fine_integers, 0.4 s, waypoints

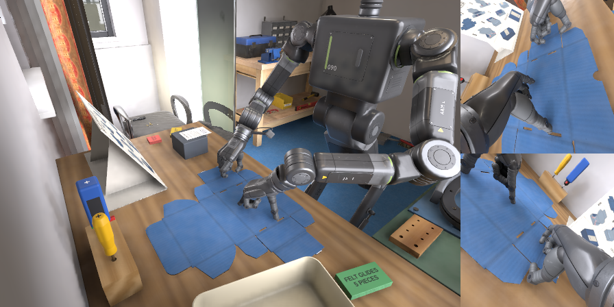R 452 -112 3, 13 3 -99, 96 26 13, 31, tips 16 14 107, 16 78 107, 6 44 74, -10 40 66, -21 39 60. L 494 87 12, 1 1 -100, -42 91 0, 73, tips 14 12 123, 15 -108 123, 6 -43 75, -10 -40 66, -21 -39 59. Base. Camera 897 515 553, -49 -70 -51, -82 58 0
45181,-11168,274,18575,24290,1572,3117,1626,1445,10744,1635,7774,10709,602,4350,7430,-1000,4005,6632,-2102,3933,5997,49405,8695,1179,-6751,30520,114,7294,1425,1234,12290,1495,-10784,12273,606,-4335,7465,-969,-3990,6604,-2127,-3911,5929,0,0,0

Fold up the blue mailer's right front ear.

45699,-11000,811,17245,23123,-343,2877,1607,1630,10641,1586,7778,10681,602,4348,7365,-1007,4012,6681,-2071,3935,6010,49061,8555,-55,-6856,30611,-25,5840,2337,-219,12676,1535,-11043,12095,609,-4334,7455,-977,-3992,6617,-2113,-3914,5927,12,-1,4
